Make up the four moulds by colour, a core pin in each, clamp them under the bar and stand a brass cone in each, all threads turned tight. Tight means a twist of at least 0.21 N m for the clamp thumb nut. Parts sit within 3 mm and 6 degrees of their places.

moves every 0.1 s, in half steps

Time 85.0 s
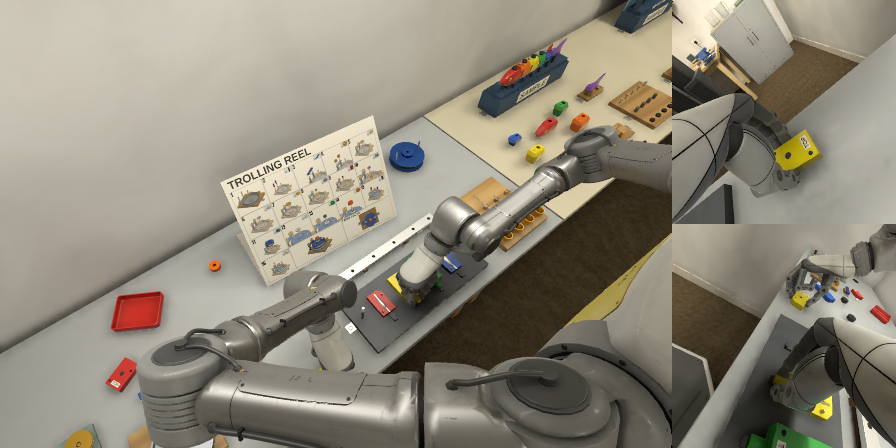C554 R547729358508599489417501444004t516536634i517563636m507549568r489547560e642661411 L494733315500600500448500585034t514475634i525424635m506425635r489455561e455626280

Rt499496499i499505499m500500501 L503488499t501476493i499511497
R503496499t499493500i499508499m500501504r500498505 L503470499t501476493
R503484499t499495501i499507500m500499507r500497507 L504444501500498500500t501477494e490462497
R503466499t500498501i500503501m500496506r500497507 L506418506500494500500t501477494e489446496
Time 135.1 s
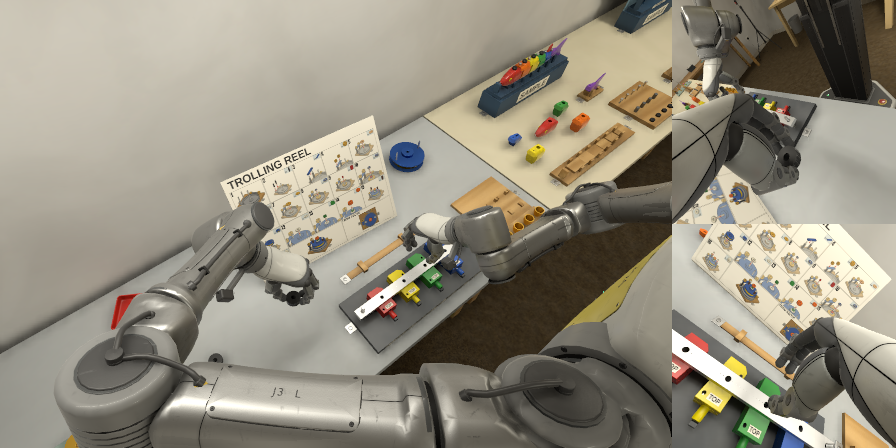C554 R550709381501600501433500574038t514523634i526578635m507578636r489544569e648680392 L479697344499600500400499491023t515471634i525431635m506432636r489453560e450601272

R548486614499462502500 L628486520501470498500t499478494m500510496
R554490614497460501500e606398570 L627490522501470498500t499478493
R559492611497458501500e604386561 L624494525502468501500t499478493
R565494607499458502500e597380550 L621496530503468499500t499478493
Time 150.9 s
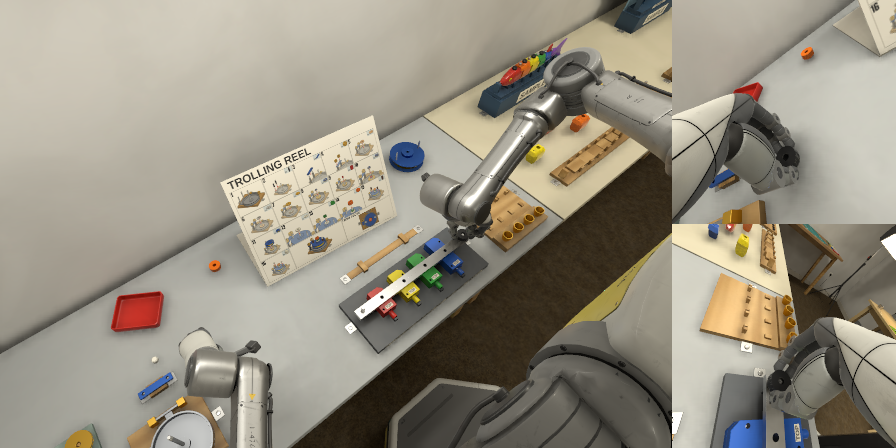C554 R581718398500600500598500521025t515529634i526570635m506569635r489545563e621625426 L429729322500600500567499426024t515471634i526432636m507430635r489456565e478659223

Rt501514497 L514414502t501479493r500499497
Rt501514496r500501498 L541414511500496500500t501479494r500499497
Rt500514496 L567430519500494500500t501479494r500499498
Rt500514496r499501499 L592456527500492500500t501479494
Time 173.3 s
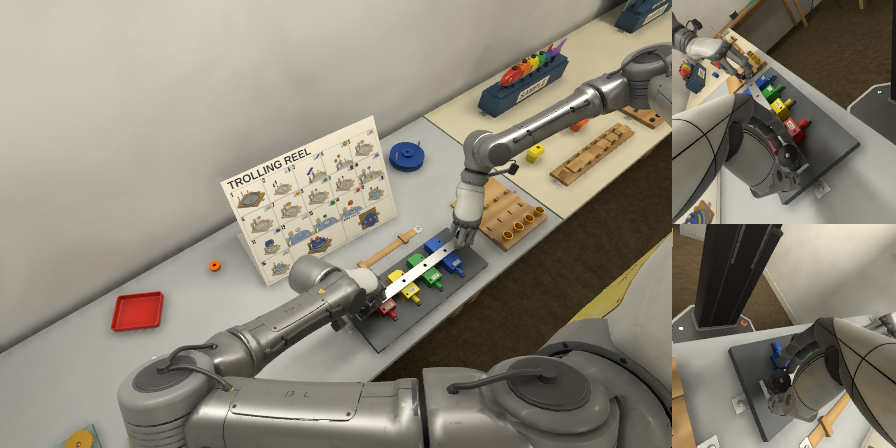C554 R580719398499600501481500402039t514523634i525578636m507579635r489543571e658623427 L513719348499600498417498445040t514477634i526421635m507421635r489457571e453623273

R499496496499406497500 L506498496503406499500
R501498498501398498500 L503498497504398499500
R502498501501390498500t500502500i500498500m500498500e396504503 L501498498504390501500t500498500i500502500m500502500
R503498499501386498500t500504500 L501498498503386503500t500496500
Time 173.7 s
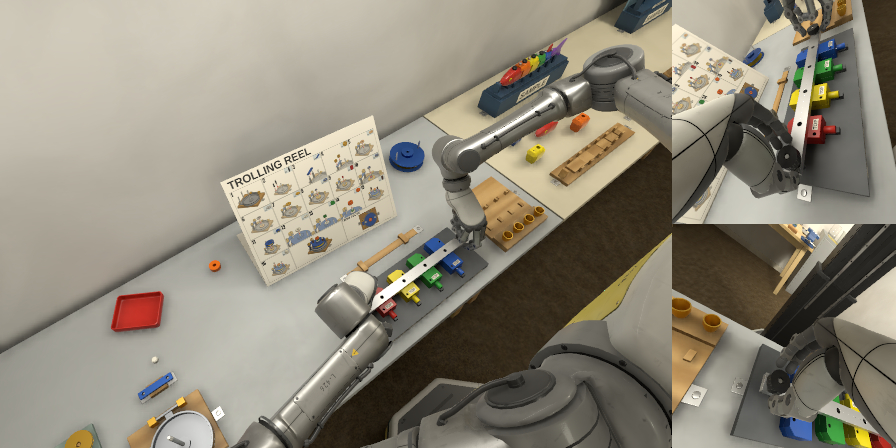C554 R580719398499600500554500416037t514524634i525577636m507578635r489543571e640625428 L513719347501600498478498402038t514476634i526422635m507422635r489457571e464651248

R500498500501386498500t500499500i500499500m500499500 L500498500503384503500t500501500i500501500m499500500
R502498501503386499500t500502500i500497500m500497500e415494492 L500498500503384503500t500498500i500503500m500503500
R502498501503386499500t501504500i500495500m500495500 L503498499501384504500t501496500i500505500m500505500
R502498501503384499500t501504500i500495500m500495500 L503498497501386504500t501496500i500505500
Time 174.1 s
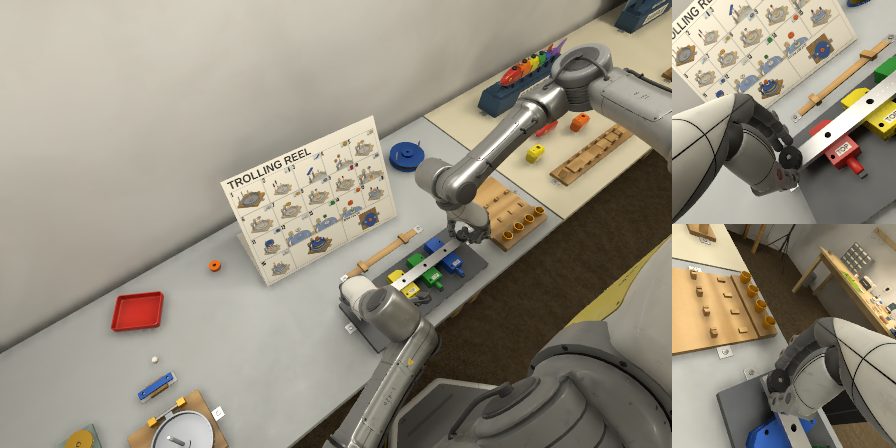C554 R580719398499600499599501485030t515527634i525573636m507573635r489543571e624624427 L513719347502600500559499419031t515474634i526427635m507426635r489457571e491680245

R500498500503398499500t501504500i500495500m500495500 L505498497501400504500t500501500i500505500m500505500
R500498500503442499500t500499500i500494500m500495500 L504498499499442504500t500501500i500505500m500505500
Ri500499500m500498500 Li500505500m500505500
Rt500507499i500496499m500497499 L500500500499498502500i500500499m500505500
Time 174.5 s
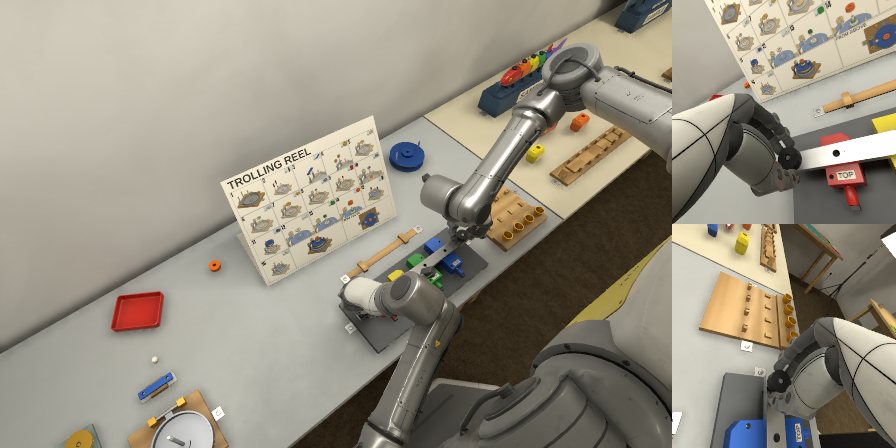C554 R581719398500600500598500521028t515527634i526571636m507570636r489543571e618623426 L513719347500600500584500445028t514475634i526431636m507431635r489457571e508691252

Rt502517496i499494497m500495497r500500497 Lt500494499i499503499m500502499
Rt502522494i499489496m500490495 L503498497t501486497i499507498m500504498r500500498
R501498498500514500500t501519494r500500497 L503498497500514500500t501484496i499508498m500505497r500500497
R501498498500556500500t501519495i498488497m500489496r500500497 L503498499500556500500t501485497i499509498m500507498r500500497e429458467
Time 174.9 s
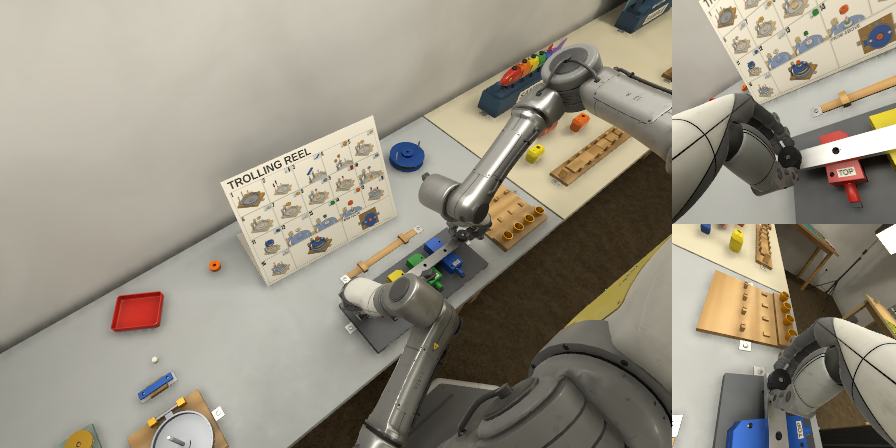C554 R580719398500600500599500512024t515530634i526570635m507570635r489544568e618623426 L513719347500600500578500438024t515472634i526431635m507432635r489457569e507691251

R501498498500594500500t501519494r500500497 L502498501500594500500t501486497r500500497
R501498498500610500500t501520494r500500497e548506507 L502498501500608500500t501486497m499507498r500500497e367398455
R501498498500612500500t501519494r500501497 L503498499501612498500t501483496i498510497m499508497r500500497
R501498498499612502500t501520494r500501497 L503498497501614498500t501480495i498511497m500508496r500499497
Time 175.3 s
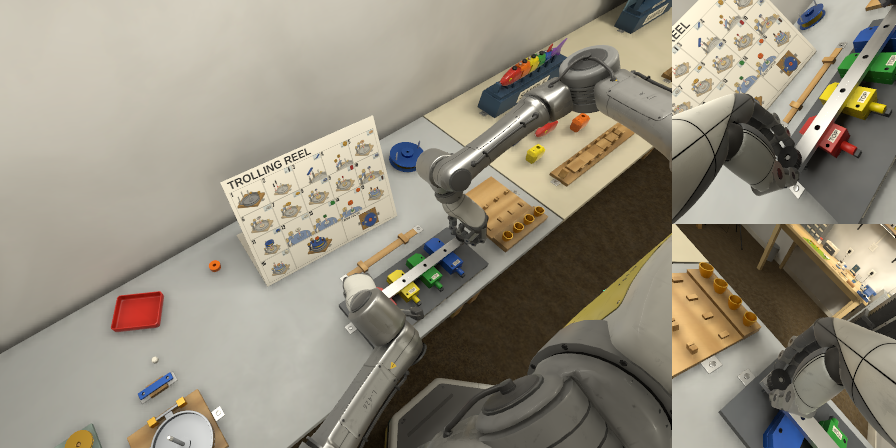C554 R580719398501600501577500436024t515530634i526570635m507570635r489544564e628625427 L513719348499600499509499400024t515472634i526432635m506433635r489456565e481671243

R501498498499612502500t501520494r500501497e582504505 L503498497501614496500t501479494m500509496r500499497
R501498498499612502500t501520494r500501498 L503500497499614496500t501479494r500499497
R501498496499608502500t501520494e590496500 L504500495499610496500t501479494i498511496
R501498498499598502500t501520494r500501499 L502498494499598497500t501479494r500499498
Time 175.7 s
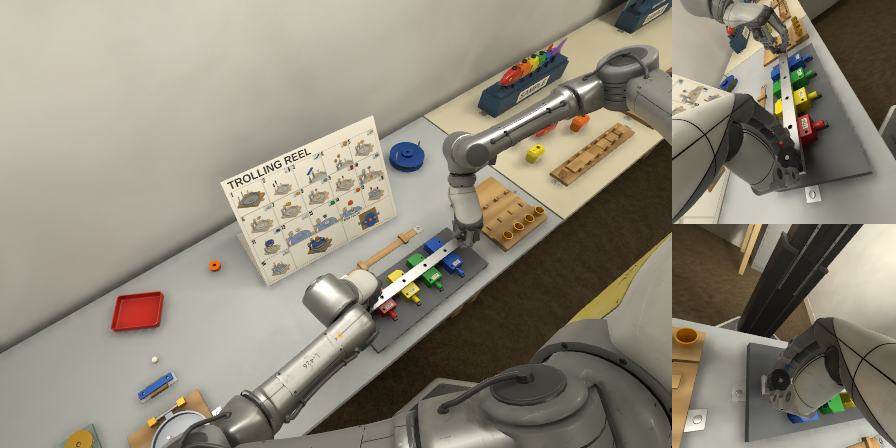C554 R580719398501600501506501400024t515529634i526570635m507569635r489545561e647625428 L514719348499600500433500426023t515472634i525432635m506433635r489455562e458640256

R501498498499590502500t501521494r500501499 L499498496499588497500t501479494
R501498498499586502500t501520494 L497500495498586499500t501480494r500498499
R501498498499586502500t501521494e571490487 L497498495497586501500t501480494e501438614
R501498498501586503500t501521494 L499498496498588499500t500481495i498513496
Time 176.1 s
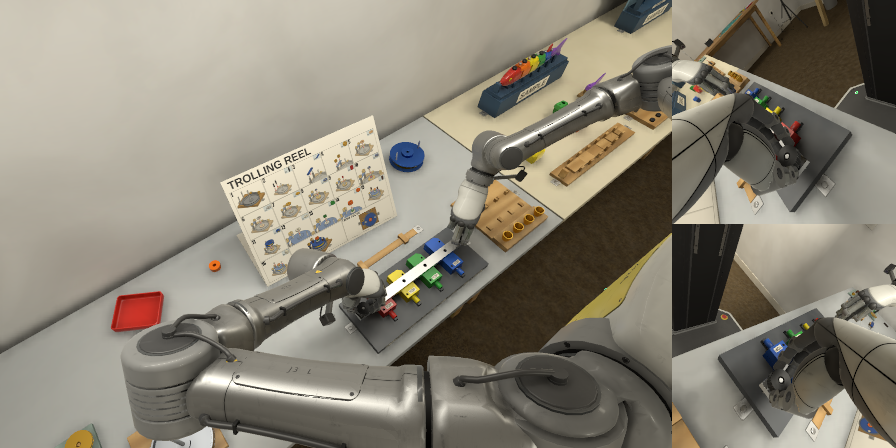C554 R580719398501600500444501417024t515530634i526570635m507569635r489546560e664623425 L514719347499600501402499480023t515471634i526430635m506432635r489453560e453618281

R499500496501588503500t501520494e584526468 L499498496498590499500t500482495
R499498496499592502500t501520494e597564447 L499498496498594499500t500482495
R499498496499596502500t501521494 L499498496497598501500t500482495
R497500495502600501500t502521494 L499498496497604501500t500481495e537506594
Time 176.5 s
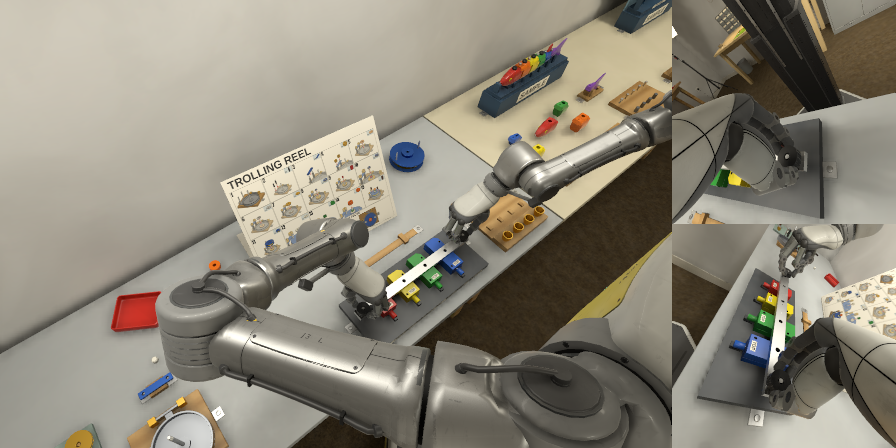C554 R580719398501600499404501473024t515529634i526569635m507569635r489546560e683634415 L514719347501600501413500549024t515471634i525431635m506432635r489453560e458620296

R498498493504606501500t502522494 L497498495497608503500t500481495
R499498496504612501500t502522494i499491497m499491497 L497498497499610504500t500481494e546496592
R499498497504614501500t502522493 L497498497499612502500t500480494
R499498497504614501500t502522493 L497500497499612502500t499481494
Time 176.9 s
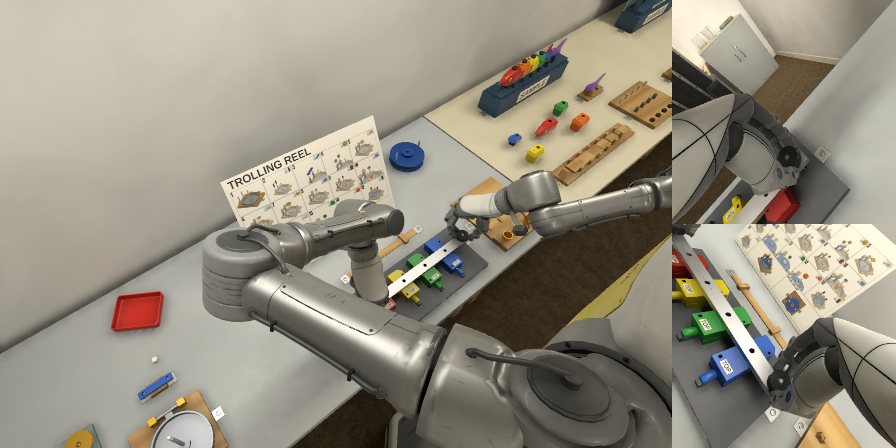C554 R580719398500600498414501551024t515529634i526569635m506569635r489546560e691664390 L514719347501600500478500597024t515472634i525431635m506432635r489453560e467620315

R497498497504614499500t502522493 L497500497499612502500t499481494e543490564
R497498497503616497500t502522493i498490497 L496498499502612501500t499480494
R497498497503590497500t501511497i499495498m500495498 L496498499500586500500t500489498i500506499m500504499
R497498495503546497500t500501500i500501500m500501500 L498498499499542502500t500499500i500499500m500499500
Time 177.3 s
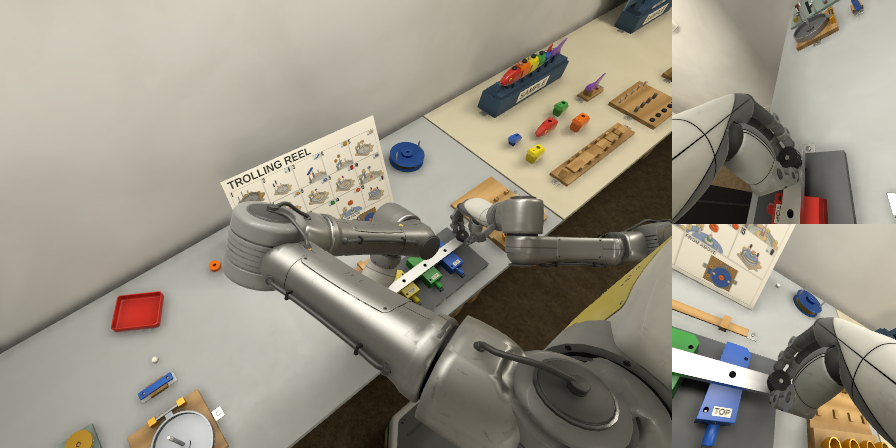C554 R581719398499600499469500595025t515528634i526569635m506569635r489546560e676688367 L514719347501600500546500589025t515473634i526432636m506433635r489453560e474618325

Rt500499500 L500498500501512503500t500500499
R499498497 Lt500500499m500499500
Ri500501500m500501500 Li500499500
Rt500499500 Lt500501501m500499500
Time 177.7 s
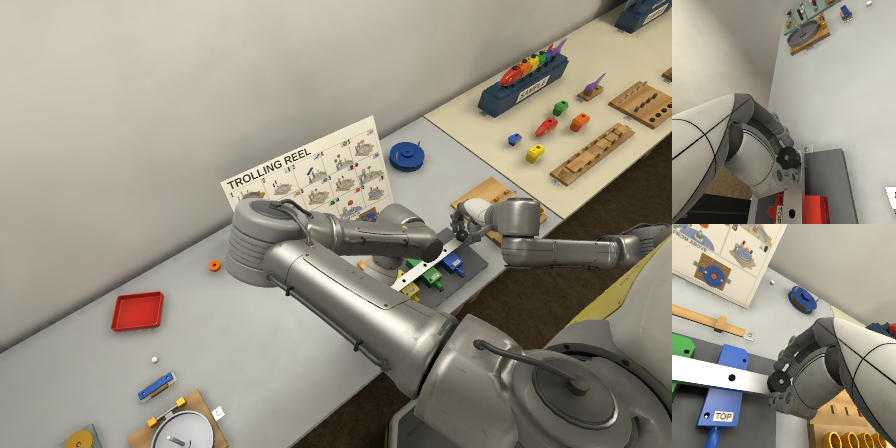C554 R580719398500600500471500596028t515526634i526571635m506571636r489546560e674689365 L513719347500600500548500588028t515474633i525429636m506430636r489453560e474618326

Rt499496500i500505500m500506500r500500501 Lt499504501i500495500m500495500
Rt499494500i500507500m500508500r500498505 Lt499506500i500492500m500490499r500502505
Rt499496500r500499506 Lt499503500
R501500498500498500500t500499500r500499506 L501500498500496500500m501496500r500501506
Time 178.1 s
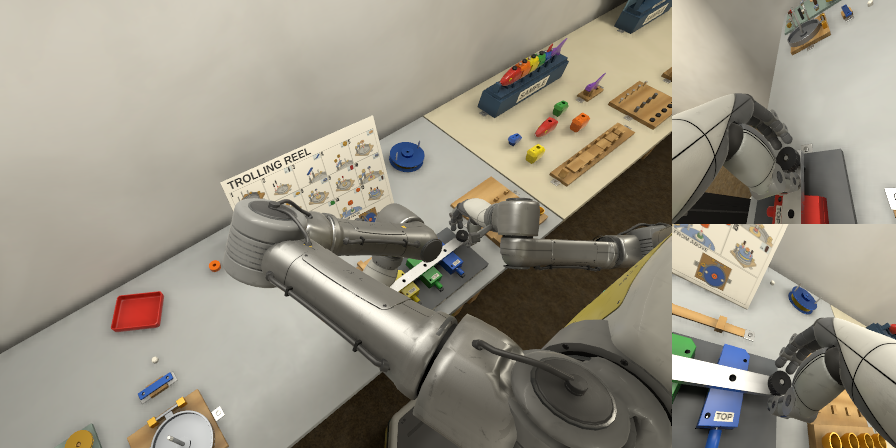C554 R580719398500600500471500596041t514521634i526578635m506579636r489545566e673689365 L513719347500600500547500588041t514479634i525422636m506421635r489455565e474618326

R501498498500464500500t500501500i499501500m501501500r500499506 L501500496500462500500t500498500r500501506
R501498498500418500500 L501498496500418500500r500501505e478510470
R501498498500392500500t500501500r500499503 L503498499501394498500
R501498498499386502500e573374620 L502498501501388498500r500501502e463510444
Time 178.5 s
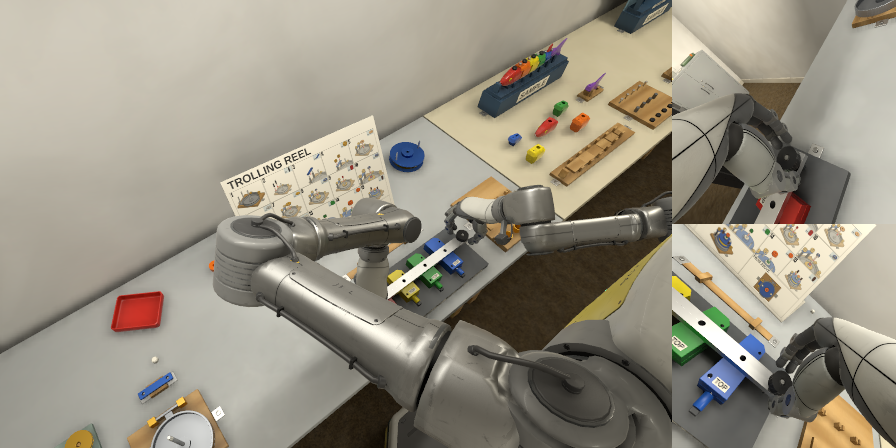C554 R580720398501600501422501562040t514522634i525578635m507579636r489543571e686677378 L514719347499600500489500599040t514477634i525421636m507421635r489456570e470620320

R501496496497386501500 L501500498501386498500
R501496496497386501500 L499500497501386498500e457510423
R501496498497390501500 L499498497501390498500
R501494498497396501500 L499498497501394498500e461498418
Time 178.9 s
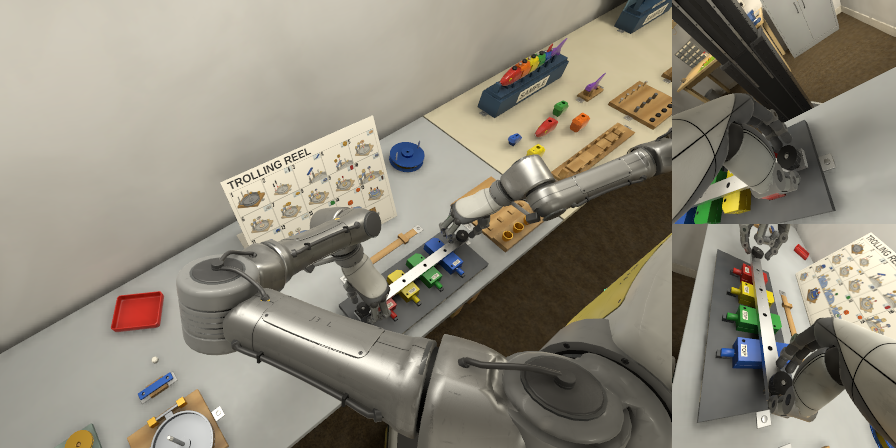C554 R580720397501600501401501484040t514523634i525578635m507579636r489543571e689647405 L514719347499600500419499559040t514477634i525421636m507421635r489457571e461621305

R502494501497402501500 L499498497501400498500
R503494503496406501500 L499498497503406499500
R503496503498410499500e398418564 L499498497503408499500e476490423
R500494500498412499500 L501498496503410499500
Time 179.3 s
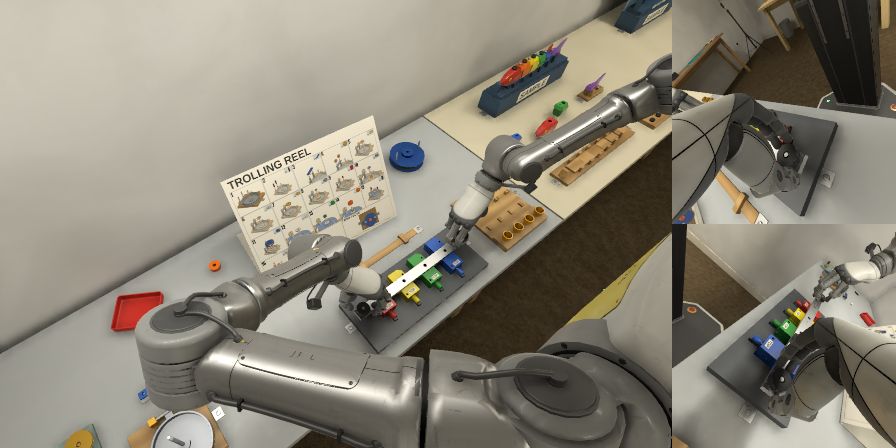C554 R580720398500600502434501425040t514523634i525578635m507579636r489543571e671624423 L513719348499600499400499493040t514477634i525421636m507421635r489457571e455619288

R499494496498412499500 L501498496503412499500
R500494494499412497500 L503498497503414499500e493542403
R501496496499412497500 L505498497503414499500
R499496497499410497500 L506498496504412499500
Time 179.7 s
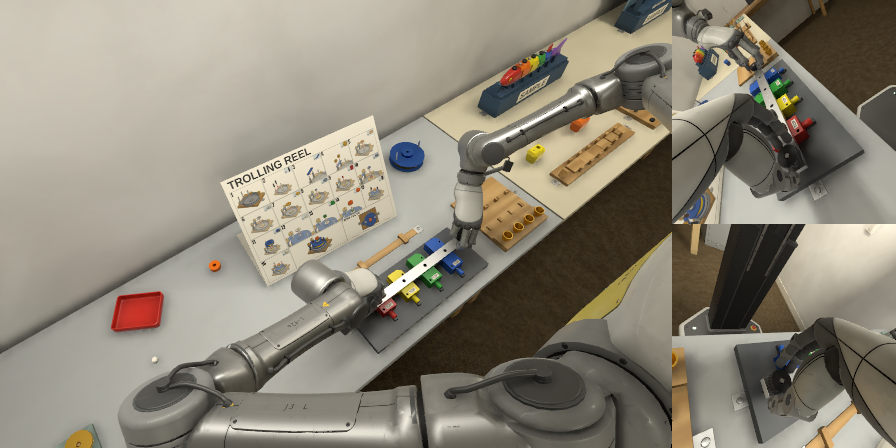C554 R580719398499600500493500400040t514523634i525578635m507579636r489543571e655624427 L513719347500600498424498435040t514477634i525421636m507421635r489457571e453627269

R499496497501402498500e401508506 L504498495504404499500
R501498498501392498500t500502500i500499500m500498500 L501498496504392501500t500499500i500502500m500501500
R503498499501388498500t500504499i500498500m500497499 L500498500503386503500t500498500
R503498499501386498500t500501500i500499500m500498500e405502495 L500498500503386503500t501492499i500505499m500504499r500499498
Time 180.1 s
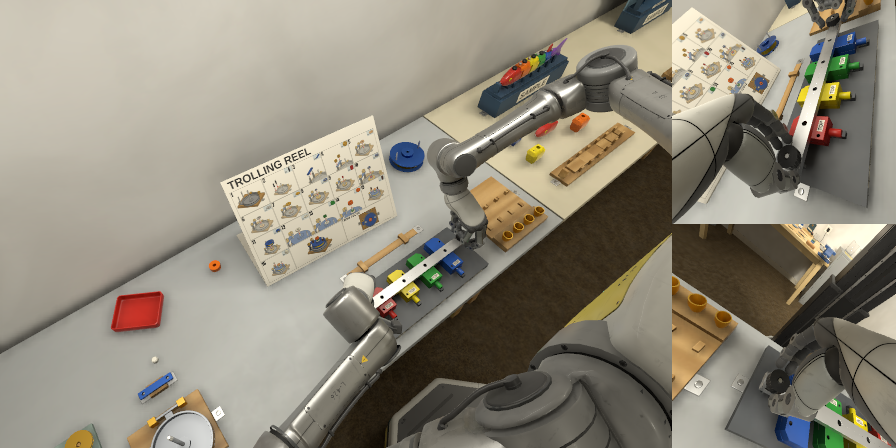C554 R580719397499600499566500425036t514525634i525577635m507577635r489543571e637625428 L513719347501600498493498400037t514476634i525423636m507422635r489457571e468656246

R502498501503384499500t500503500i500497500m500496500 L502498501503386503500t500498500i500503500m500502500r500499500
R501498503503386499500t500503500i500495500m500495500e421490491 L503498499503384503500t500497500i500505500m500504500
R500498500503386499500t501504500m500495500 L503498499501384503500t500502500i500504500m500504500r500501501
R502498501503390499500t501504500i500495500m500495500 L503498499499390504500i500505500m500505500
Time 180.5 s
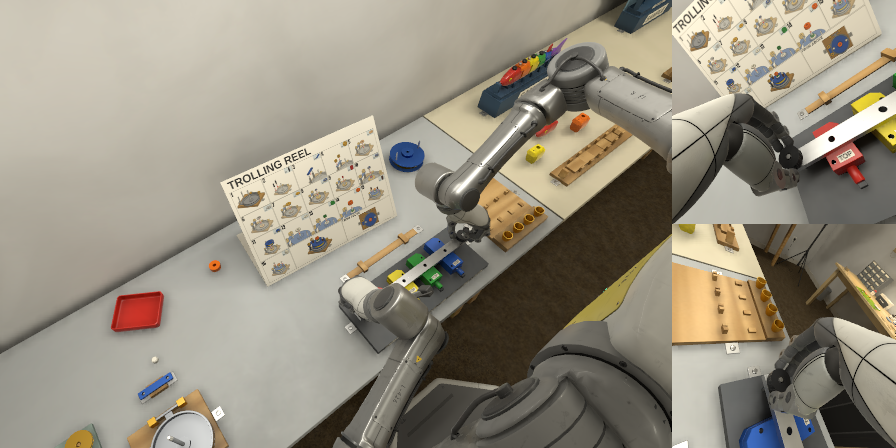C554 R580719398499600499600501499028t515528634i525573636m507572635r489543571e622623426 L513719347502600500570499429030t514474634i525429635m507427635r489457571e495683246

R502498501503428499500i501500500m499500500 L504498499499428504500t500501500i500505500m500504500
R500498500503472499500i500498499m500498499 Li500505500m500504500
R499500497t501511497i499495498m500495498r500500498 Li500500499m500504500
Rt502518495i499491498m500491497r500500497 Li500499499m500504500
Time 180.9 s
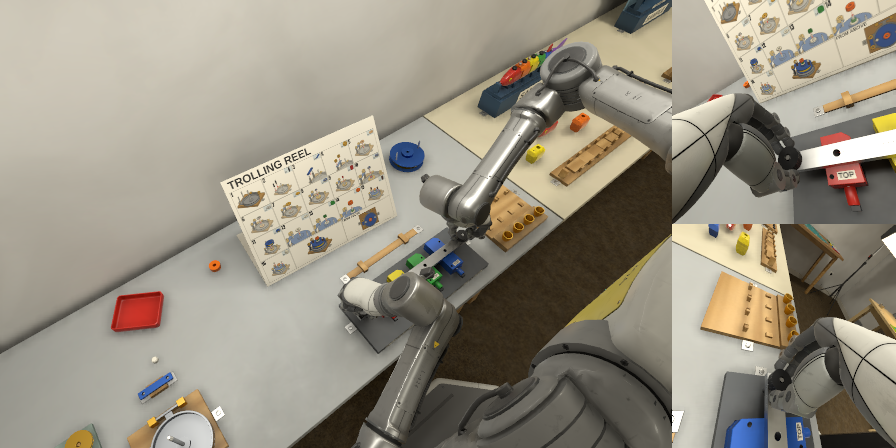C554 R580719398500600500598500521026t515530634i526572635m507571635r489543570e618622426 L513719347500600500584500445028t514475634i526430635m507432635r489457571e507691252

Rt501514496i499493498m500493497r500500497 Li500499500m500505500
R503498499500506500500t501513496i499492498m500492497r500500497 L503498499500504500500t501492499i499505500m499502499r500500499
R503498499500542500500t501514496r500500497 L503498499500542500500t501485497i499508498m499505497r500500497e447468477
R501498498500586500500t501515496r500500497 L502498501500586500500t501485497i499508498m499506497
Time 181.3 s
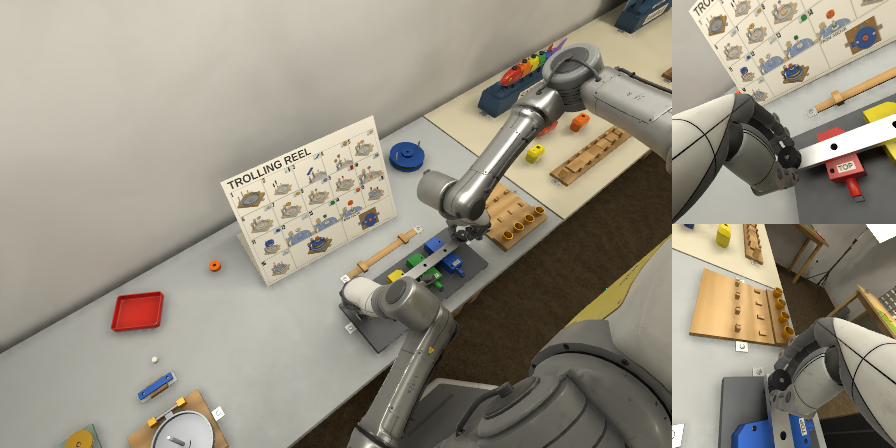C554 R580719398500600500600500500025t515529634i526570635m507571635r489543566e619623426 L513719347500600499570500429025t515473634i526431635m506432635r489457569e503688250

R501498496500608500500t501516496r500500497 L503498499500606500500t501485497i499508498m500507497r500500497e370404452
R501498498499612502500t501518495i498492498m499491497r500501497 L503498499503612499500t501483496i499509498m500508497r500500497
R501498498499612502500t501520494i498491497m499490496r500501497e565504508 L503498499501614498500t501481495i498510497r500500497
R501498496499610502500t501520494 L503498497501614498500t501480494m500509496r500500497
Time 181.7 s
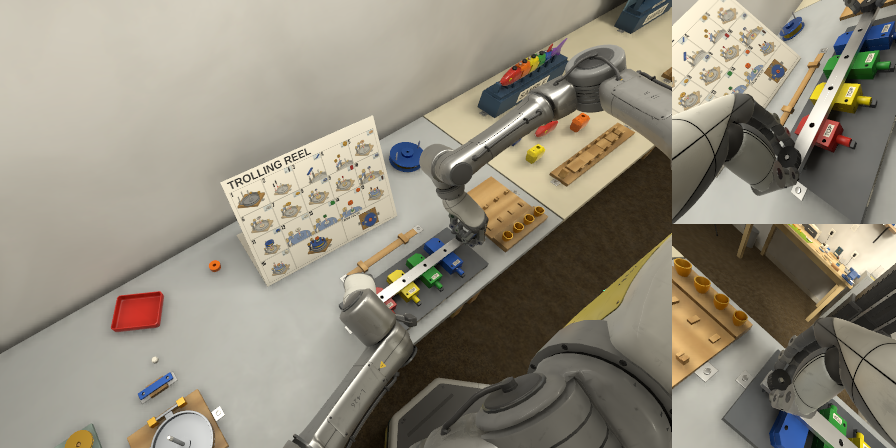C554 R580719398500600501566501425024t515530634i526571635m507570635r489544562e631625427 L513720348498600499494499400024t515472634i526432636m506433635r489457566e476666244

R501498496497610501500t501520494r500501498 L503498497501612496500t501480494i498510496r500499497
R501498496497606501500t501520494m500491497e586498500 L503498497499608496500t501481494r500499497
R501498496499596502500t501520494i499491498r500502499 L501498496499598496500t501480495r500499497
R501498498499586502500t501521494 L499498496499586497500t501480495i499510497r500499498
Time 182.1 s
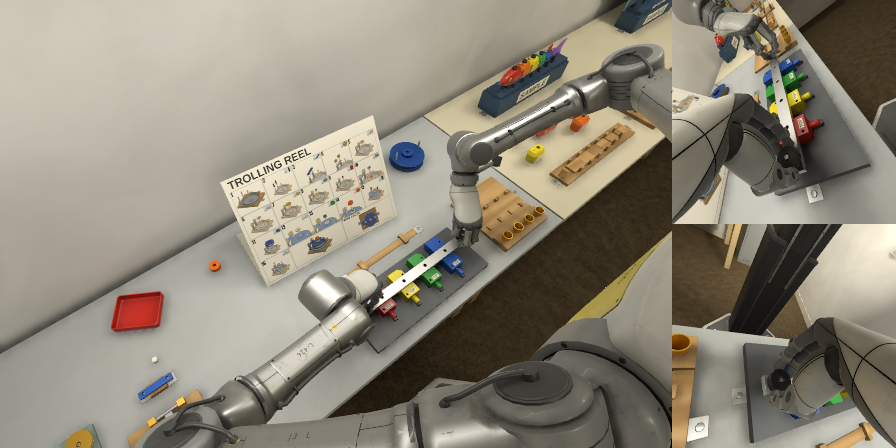C554 R580719398501600500496500400024t515529634i526570635m507570635r489546560e649624428 L514720348499600500426500432024t515472634i525431635m507433635r489456562e456636260

R501498496499582502500t501521494 L499496496501580498500t500480495
R499498496499580502500t501521494m499491497e566492490 L497498495498580499500t500481495r500498499e491410625
R499500497501582503500t501521494 L497498497497582501500t500481495i498511497e507472588
R499500497502584501500t501521494e567502481 L499498496498586499500t500483495i498513496
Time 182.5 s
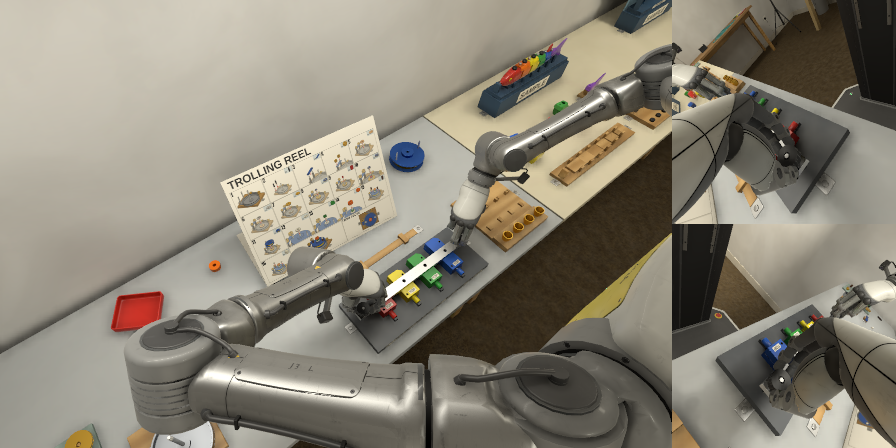C554 R580719398501600500439501421024t515530634i526570635m507570635r489547560e665622425 L514720347499600501401499485024t515471634i526430635m507431635r489454561e453618282

R499500497502588501500t501520494e586540462 L499498496498590499500t500483495
R497500495499592502500t501520494 L499498496498594499500t500483495
R497500495501596503500t501521494e596610417 L499498496497600501500t499483495
R497500495501602503500t501521494 L499498496497606501500t499482495
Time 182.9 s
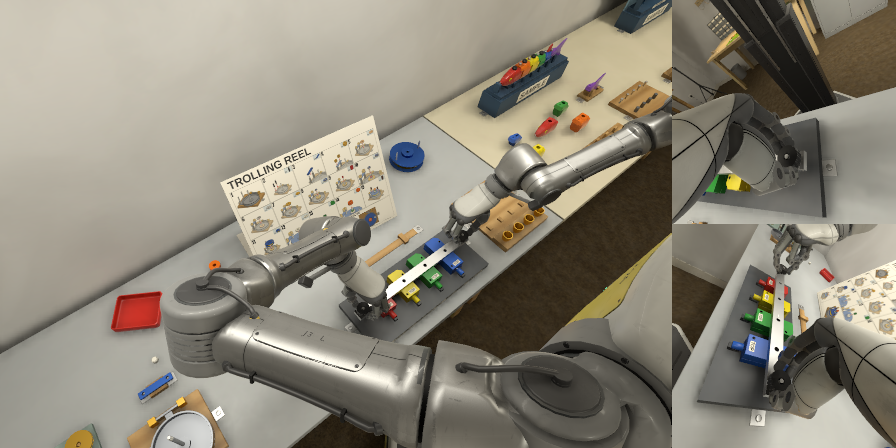C554 R580719398501600499402501478024t515529634i526569635m507569635r489547560e684636414 L514720347500600501416500554024t515471634i526431635m507432635r489454561e458621298

R497500497504608501500t501522494 L497498495497608501500t499484496i498511497m500509497
R497500497504612501500t501522493 L497498497499610502500t499482495i498512497m500510497e545498588
R499500497504616501500t501522493m500493497 L497498497499612502500t499481495
R499500497504616501500t501523493i499493498 L497498497499612502500t499481494e544488573
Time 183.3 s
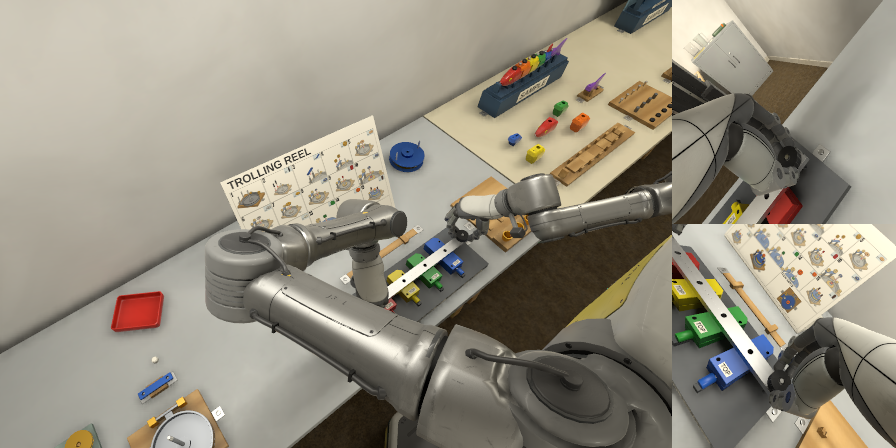C554 R580719398499600499418500557024t515529634i526569635m507569635r489547560e691666388 L514719347501600500484500599024t515472634i526432636m507432635r489454561e467621315

R498500499503614499500t501522493 L496498499499612502500t499481494i498511496
R498500499503610497500t501519495i499494498 L496498499501608503500t499483496i498509497m500508497
R497498497503578497500t500508498i499497499m500497499e418568430 L496498499501574503500t500493499i499504499m500503499
R497498497503534497500t500500499i499500500m500501500 L498498499500532500500t500500501i501500500m500499500
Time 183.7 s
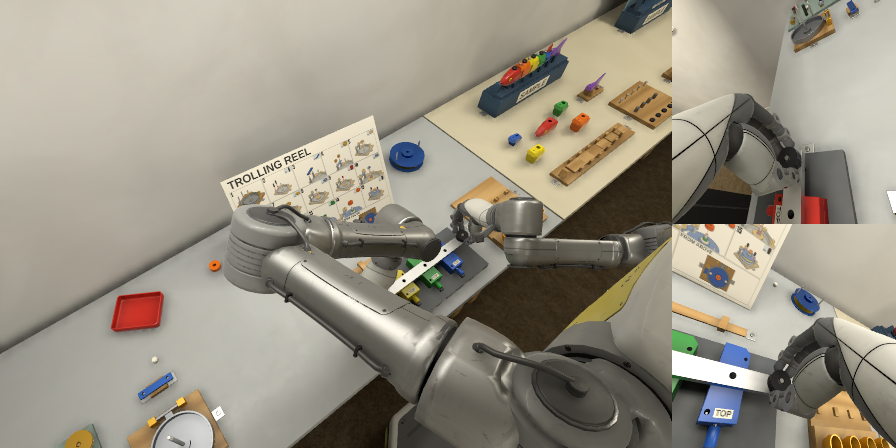C554 R580719398499600500470500595026t515528634i526570635m507570635r489547560e675688366 L513719346500600500547500588025t515474634i526432636m507432636r489454561e474619325

R499500497501508496500t500499500i500501500 Lt500499500i500499500
R499500497m500501500 Lt500500499i500499500m500499500
R499498497501500498500t500501500i500501500m500501500 Li500499500m500499500
Rt500499500i500503500m500502500 Lt500502500i500498500m500498500
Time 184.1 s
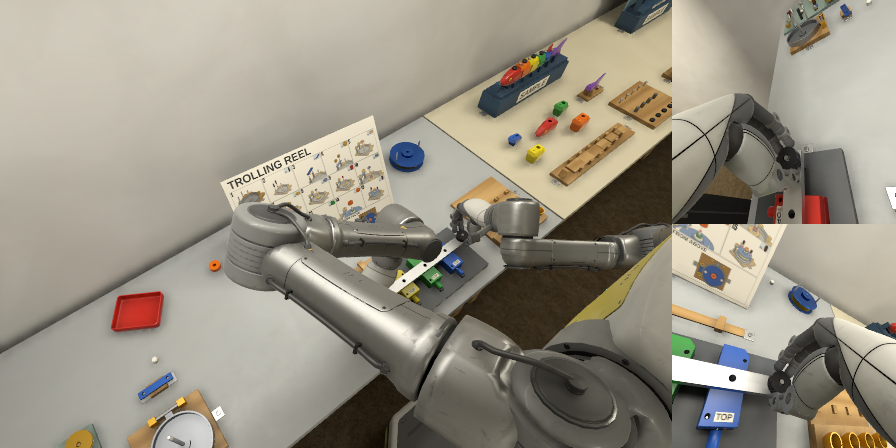C554 R580719398500600500471500596029t515526634i526571635m507571635r489547560e673689365 L513719347500600500548500588028t514475634i526430636m507430636r489454561e474619325

Rt499495500i500506500m500507500r500499502 Lt499506500i500493500m500493499r500501502
Rt499495500i500506500m500507500r500499505 Lt499506500i500491500m500490499r500501505
Rt500497500i500505500r500499506 Lt500503500i500494500m500493500r500503507
R501500496500482500500t500501500r500499506 L501500498500482500500t500499500r500502507
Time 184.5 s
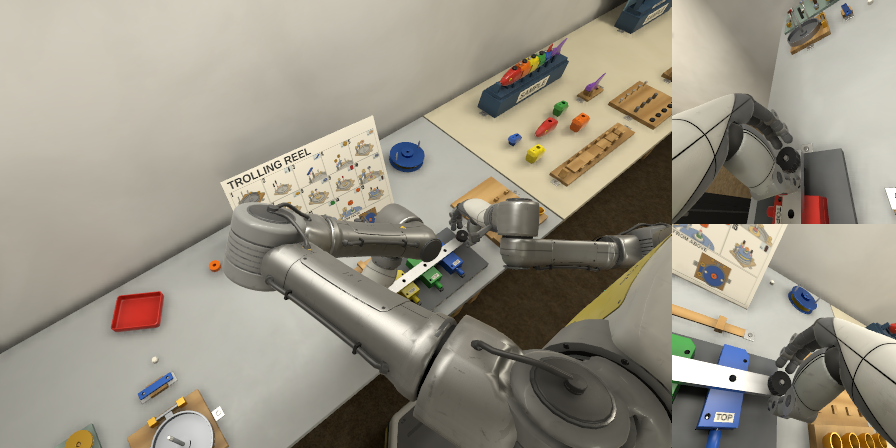C554 R580719398500600500470500595040t514522634i526578635m507578635r489545566e673689365 L513719347500600500546500589042t514480634i526422636m507421635r489456567e474619325

R501500498500440500500t500501500r500499505 L501500498500440500500t500498500r500501505
R501498498500404500500r500498504e587412595 L503498497500404500500t500498500m500501500r500500503e476512465
R501498498500390500500 L503498499500390500500
R501498498499386502500 L502498501500386500500r500500501
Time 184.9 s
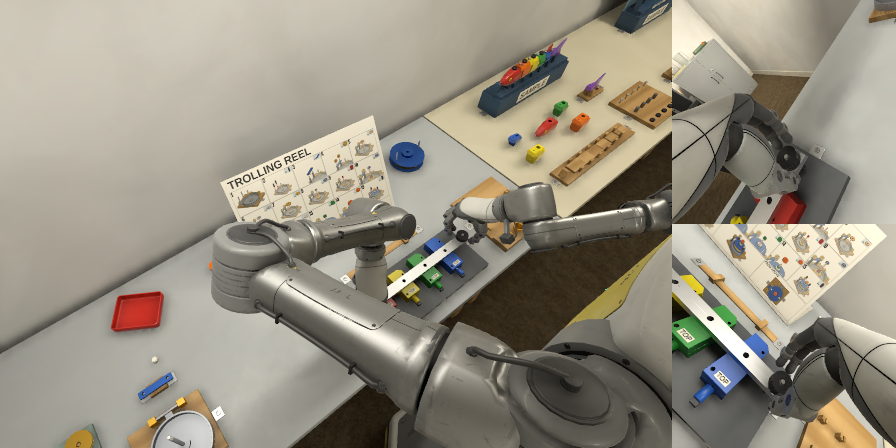C554 R580720398501600501416501554040t514522634i526579635m507578635r489543571e687674382 L514719347499600500479500598040t514478634i526422636m507421636r489457571e469621318

R501496496497386501500r500500501 L499500497501386498500e458510428
R501494496497388501500 L499500496501388498500
R501494498497392501500 L499498496501392498500e459500418
R502496501496398501500 L499498497503396499500
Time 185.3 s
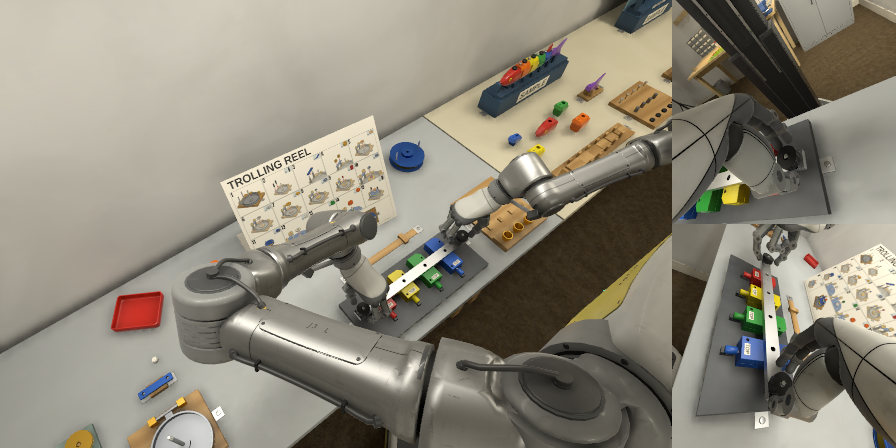C554 R580720397501600501403501475040t514522634i526579635m507579635r489543571e688644408 L514720347499600499414499551040t514478634i526422636m507421636r489456571e460622302

R503496503496404501500 L499498497503402499500
R503494503498408499500 L499498496501408498500e473492420
R502494501500410500500e402438551 L499498496503410499500
R501494498498410499500 L499500497503408499500
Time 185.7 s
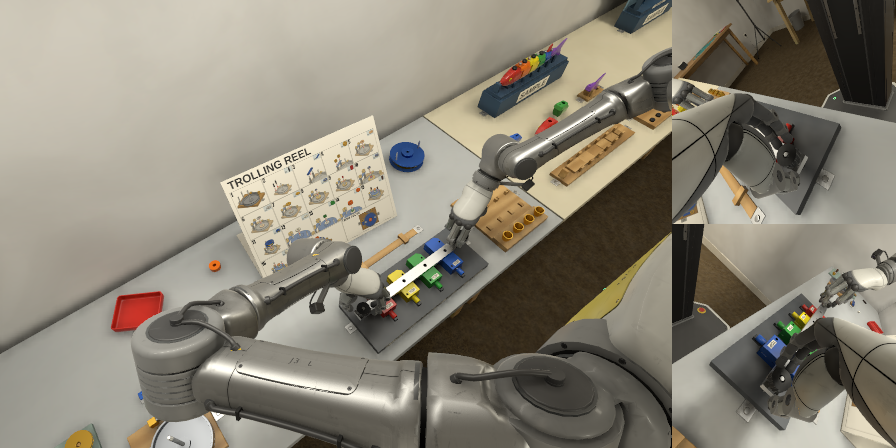C554 R580720398499600501441501420040t514522634i526579635m507579635r489543572e669622424 L513720347499600499401499485040t514478634i526422636m507421636r489456571e454620286

R500494494497408497500 L503498497503408499500e489524408
R499494496499408497500 L506498496503410499500e504572384
R499496496499408497500 L506498496504410499500
R499496497499402497500 L505498497504406499500
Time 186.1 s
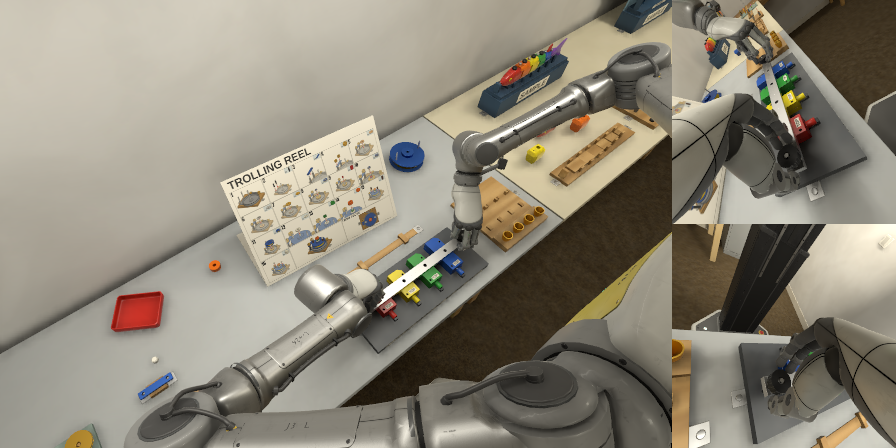C554 R580720398499600500505500400040t514522634i526579635m507579635r489543572e652623428 L513720347500600498432498426040t514478634i526422636m507421636r489456571e455632263

R501496498501394498500i500501500e398508503 L503498497504396499500i500502500m500501500
R503498499501388498500 L501498498504388501500
R502498501501386498500t501508499i499497500m500497499r500500499e401500496 L501498498503384503500t500494499i499504499m500503499r500500499
R502500501503386499500t500502500i500499500m500498500r499500500 L500498500503384503500t500499500i500503500m500502500r500500501
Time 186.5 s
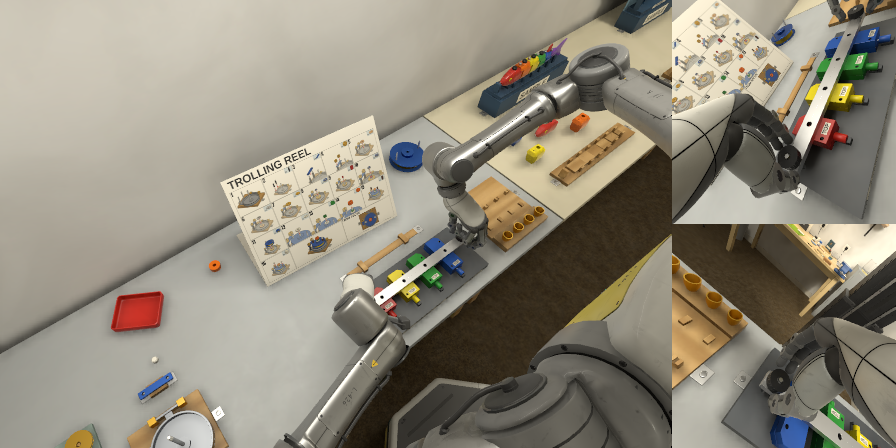C554 R580719398499600499577500436035t515526634i525578635m507577635r489543571e633624428 L513720347501600499508499400034t514475634i526425635m507423635r489456571e473662244

R502498501503386499500t501504500i500496500m500496500r499500500 L500498500503386503500t501496500i500505500m500505500
R502498501503386499500t500503501i500496501m500496501r500500501e432490491 L503498499501386504500i500504500r500500501
R502498501503386499500i500496500m500496500r501500500 L505498497499386504500t501496500i500506500m500505500
R502498501503416499500t501504500i500495500m500495500 L505498497499414504500t500501500i500505500m500505500
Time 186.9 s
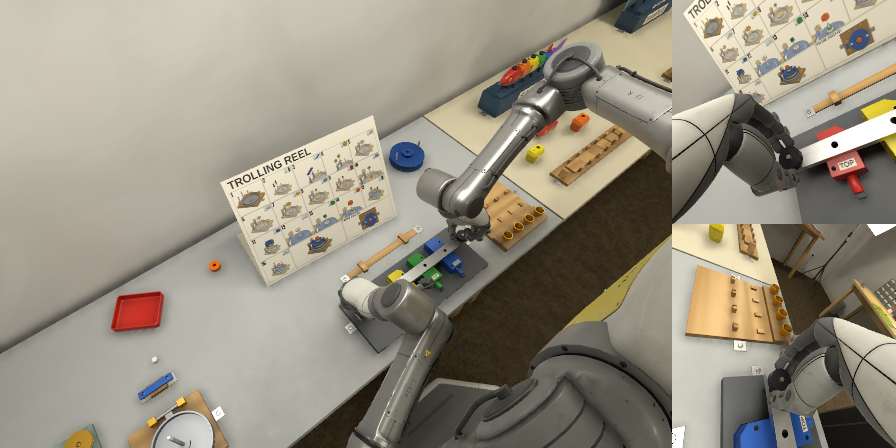C554 R580719398499600499599501512028t515529635i526574635m507573635r489543572e619622426 L513719347502600500578499438028t515474634i526430636m507429635r489456572e502688248

R503498499503462499500t500500499i500494500m500498500 L504498499499460504500i500505500m500505500
Rt501511497i499496499m500496498r500500499 Li500500499m500505500
Rt503528491i498490497m499490496r500500497 Lt500494499i499505499m500502499r500500499
Rt505539484i498485494m499484493 Lt502477494i498512496m499509495r500500497
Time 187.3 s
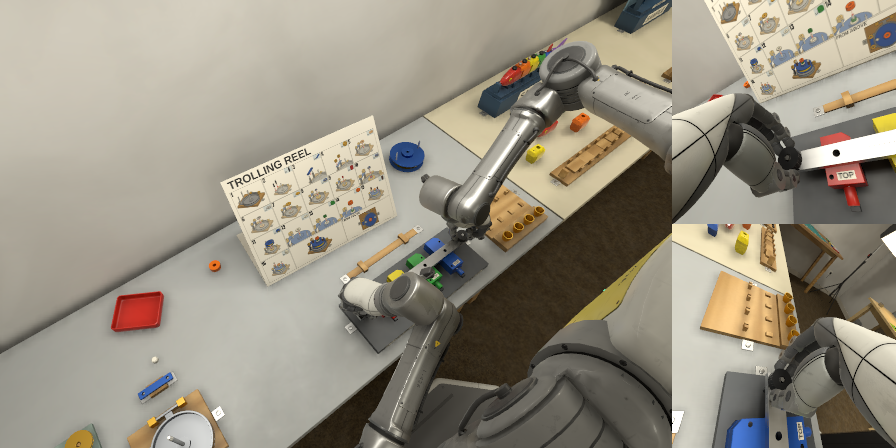C554 R580720398500600500598500521024t515531634i525571635m507571635r490543569e617622426 L513720347500600500584500445026t514474634i526432636m507432635r489456571e509692252

Rt503530489i499487496m499487495r500500497 Lt503468490i497517495m499513494r500500497
R503498499500526500500t503530489i498486495m500486494r500500497 L503498499500528500500t503470490i497516494m499513494r500500497e461478483
R503498499500568500500t503531488i498485495m500485494r500500497 L502498501500570500500t503470490i497517494r500500497
R503498499500596500500t504536485i497483494m499483493r500500497 L502498501500596500500t502471491r500500497e382420450
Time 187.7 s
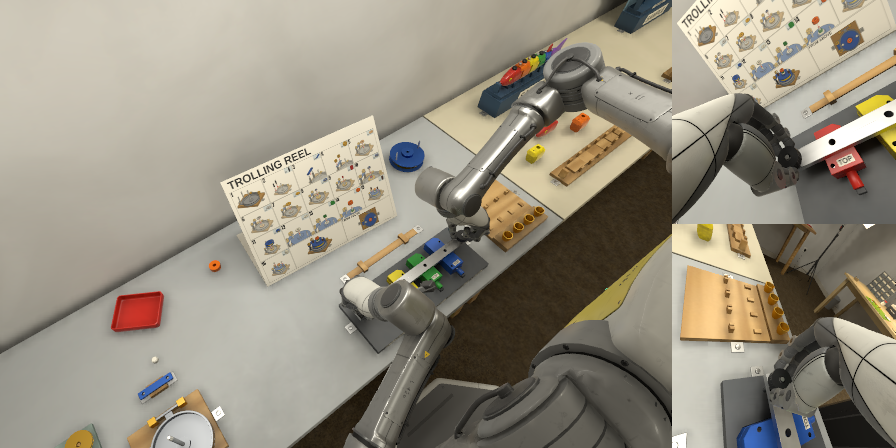C554 R580720398500600501599500488023t515531634i526571635m507571635r490543566e619623426 L513720347499600499561500421023t515472634i526432636m506434634r489456567e500687247

R501498496500606500500t504540482i497481493m499481492r500500497 L503498499501604498500t503466488i497520493m500514494r500500497
R501498496497606501500t505541481i497480493m499480491r500501497 L503498499501606498500t504462485i497521492m500516493r500500497e375386479
R503498497497604501500t505541481r500501497e565500508 L503498497501606498500t504459482i496523490m500517491r500499497
R503498497499604502500t505541481 L503498497501606498500t504459482r500499497
